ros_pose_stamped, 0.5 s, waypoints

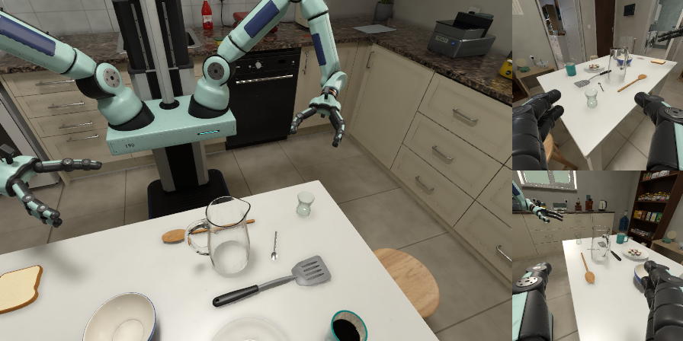R 550 -270 232, 38 88 -29, 91 -40 -3, 152, tips 0 -92 177, 15 90 178, -15 90 178. L 478 460 207, 72 -62 -32, -65 -76 2, 126, tips 0 76 177, 15 -73 178, -15 -73 178. Camera 1151 3 720, -71 25 -66, 32 95 2
right_pose: {position: {x: 0.5502, y: -0.2697, z: 0.2316}, orientation: {x: -0.678, y: -0.432, z: -0.492, w: 0.334}}
right_gripper: {position: 0.1523}
right_thumb: {thumb_x: 0.0000, thumb_y: -0.0917, thumb_z: 0.1767}
right_index: {index_x: 0.0152, index_y: 0.0901, index_z: 0.1782}
right_middle: {middle_x: -0.0152, middle_y: 0.0901, middle_z: 0.1782}
left_pose: {position: {x: 0.4781, y: 0.4598, z: 0.2070}, orientation: {x: 0.765, y: -0.276, z: 0.543, w: 0.207}}
left_gripper: {position: 0.1262}
left_thumb: {thumb_x: 0.0000, thumb_y: 0.0759, thumb_z: 0.1771}
left_index: {index_x: 0.0152, index_y: -0.0728, index_z: 0.1784}
left_middle: {middle_x: -0.0152, middle_y: -0.0728, middle_z: 0.1784}

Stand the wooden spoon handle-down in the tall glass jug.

right_pose: {position: {x: 0.5502, y: -0.2698, z: 0.2317}, orientation: {x: -0.678, y: -0.432, z: -0.492, w: 0.334}}
left_pose: {position: {x: 0.4708, y: 0.3351, z: 0.1907}, orientation: {x: 0.755, y: -0.422, z: 0.468, w: 0.181}}
left_gripper: {position: 0.0937}
left_thumb: {thumb_x: 0.0000, thumb_y: 0.0620, thumb_z: 0.1772}
left_index: {index_x: 0.0152, index_y: -0.0518, index_z: 0.1783}
left_middle: {middle_x: -0.0152, middle_y: -0.0518, middle_z: 0.1783}
